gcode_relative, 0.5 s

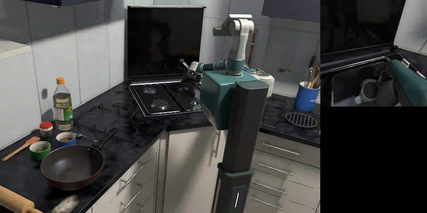R 831 -101 942, 33 37 -87, 75 -66 1, 49, tips 15 3 124, 15 90 126, 6 44 74, -10 39 64, -22 40 58. Base. Camera -1022 697 1751, 85 -29 -45, -30 -95 6

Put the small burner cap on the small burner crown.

G91 G1 X-4.5 Y-3.7 Z9.7 A0.0 B0.0 C0.0 S48.8
M100 (ring) 0.1 1.0 0.9
M100 (little) 0.7 -1.5 2.1
